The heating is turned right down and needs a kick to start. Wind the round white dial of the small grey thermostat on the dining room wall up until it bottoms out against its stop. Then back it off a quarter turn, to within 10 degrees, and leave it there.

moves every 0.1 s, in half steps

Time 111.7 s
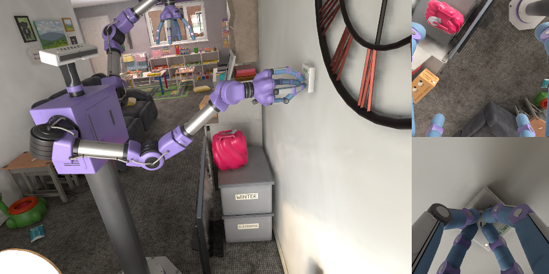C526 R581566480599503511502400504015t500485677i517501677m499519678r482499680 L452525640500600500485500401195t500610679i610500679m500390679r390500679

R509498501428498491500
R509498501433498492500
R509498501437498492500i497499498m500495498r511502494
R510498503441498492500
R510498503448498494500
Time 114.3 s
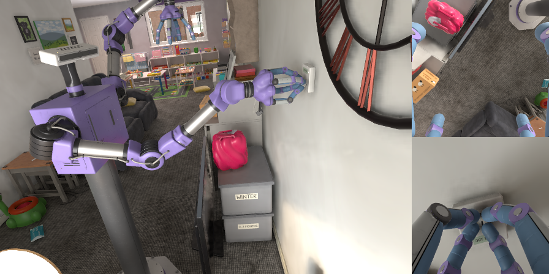C526 R581566479599503511496415553013t500485677i517499677m499517678r484500679 L452525640500600500485500401195t500610679i610500679m500390679r390500679

R510500503506498500500
R510500503504500500500t499501500i499501500r512499493
hold
R510500505502500499500
hold
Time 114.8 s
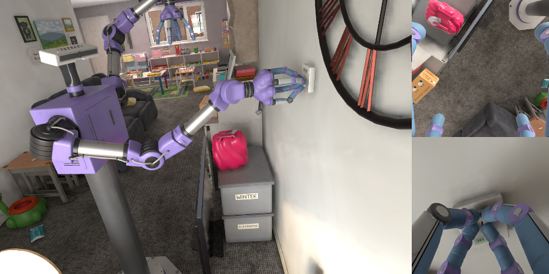C526 R581566479599503511497414550013t500485677i517499677m499517677r484500679 L452525640500600500485500401195t500610679i610500679m500390679r390500679

hold
R508500503t499501500m499498499r509500495
Rm500499500r503500499
R505500502t500499500i501500500m500501500r499500500
R503500501t500496500i504500500m500503500r497500500
R497500497t500494500i506500500m500505500r495500499
R486500490t500481501i520501501m500519500r480500499
R467500476t500473502i526501502m501525501r473500500
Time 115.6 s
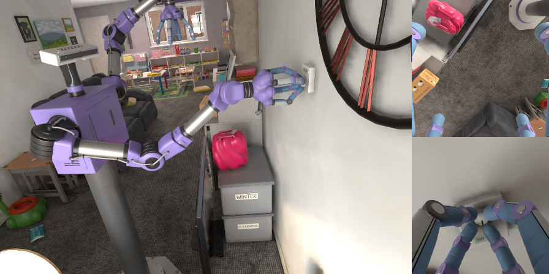C526 R580566479599503511497413550027t500477677i524499677m499523678r477500678 L452525641500600500485500401195t500610679i610500679m500390679r390500679

R454500464i521501501r478500500
R445502450t500488501i512500501
R441500441r496500500
R440500433
R441500430
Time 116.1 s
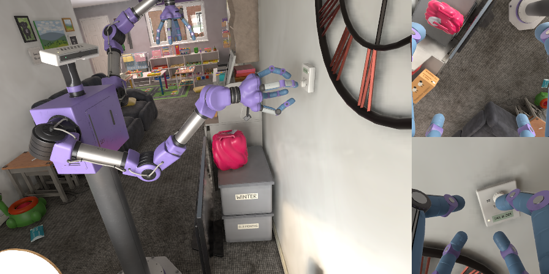C526 R566566466599502511496413550070t500455679i544500679m500544679r456500678 L452525640500600500485500401195t500610679i610500679m500390679r390500679

R442500432
R446500437
R459502449
R473500463
R488500481
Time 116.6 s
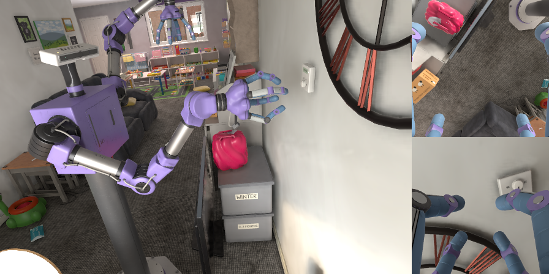C526 R555566452599502511496413550070t500455679i544500679m500545679r456500678 L452525640500600500485500401195t500610679i610500679m500390679r390500679

hold
R500500500
hold
hold
hold
